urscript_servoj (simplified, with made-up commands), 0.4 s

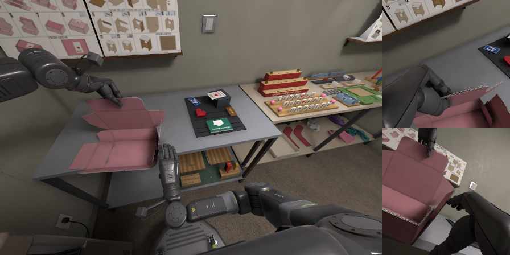R joints 29 15 -87 111 -66 -87 93, 391 44 877, 82 14 -55, 56 -11 82, 96, tips 15 -12 123, 21 106 124, 4 107 125, -13 107 122, -28 104 103. L joints 117 48 -110 97 88 -49 59, 567 169 1075, 0 -35 -94, -100 1 -1, 0, tips 10 -36 124, 21 -45 124, 4 -50 123, -13 -52 123, -27 -54 108. Torso joints 290. Base. Head -12 44. Camera 91 -15 1381, 67 -15 -73, -21 -98 1
right: servoj([0.4982, 0.2661, -1.5253, 1.9361, -1.1505, -1.5257, 1.6309])
right: rq_move(0)
right: set_thumb([0.015, -0.012, 0.123])
right: set_index([0.021, 0.106, 0.124])
right: set_middle([0.004, 0.107, 0.125])
right: set_ring([-0.013, 0.107, 0.122])
right: set_little([-0.028, 0.104, 0.103])
left: servoj([2.0465, 0.8365, -1.9185, 1.6910, 1.5361, -0.8465, 1.0355])
left: rq_move(255)
left: set_thumb([0.010, -0.036, 0.124])
left: set_index([0.021, -0.045, 0.124])
left: set_middle([0.004, -0.050, 0.123])
left: set_ring([-0.013, -0.052, 0.123])
left: set_little([-0.027, -0.054, 0.108])
set_torso([0.290])
set_base([0.000, 0.000, 0.0000])
set_head([-0.2085, 0.7765])

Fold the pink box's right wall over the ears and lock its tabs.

right: servoj([0.4836, 0.0224, -1.4956, 1.7265, -1.1918, -1.6973, 1.5343])
right: set_middle([0.004, 0.106, 0.125])
right: set_ring([-0.013, 0.106, 0.122])
right: set_little([-0.028, 0.105, 0.102])
left: servoj([2.0440, 0.8313, -1.9219, 1.6909, 1.5321, -0.8477, 1.0383])
left: set_thumb([0.015, -0.075, 0.104])
left: set_index([0.018, -0.023, 0.110])
left: set_middle([0.004, -0.044, 0.120])
left: set_ring([-0.011, -0.045, 0.119])
set_base([0.000, 0.000, -0.0006])
